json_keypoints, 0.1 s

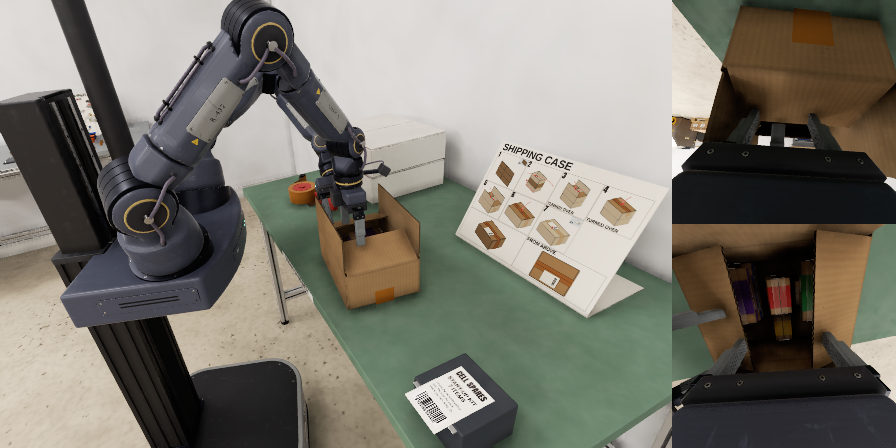R 451 -15 147, 0 -1 -100, 16 -99 1, 110. L 443 72 136, 11 -70 -71, 99 16 0, 70. Base. Camera 356 -847 621, 6 88 -48, 99 -11 -9
{"right": {"points": [450.6, -14.4, 266.7, 440.3, 48.8, 146.1, 461.3, -79.5, 147.2]}, "left": {"points": [429.6, 155.7, 220.8, 487.8, 79.2, 136.0, 398.8, 64.7, 136.0]}, "base": [0.0, 0.0, 0.000]}

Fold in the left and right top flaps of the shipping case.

{"right": {"points": [449.6, -8.1, 246.0, 439.0, 56.1, 126.0, 460.1, -72.2, 126.0]}, "left": {"points": [429.2, 157.2, 204.4, 486.9, 80.8, 119.1, 397.9, 66.4, 119.4]}, "base": [0.0, 0.2, -0.001]}
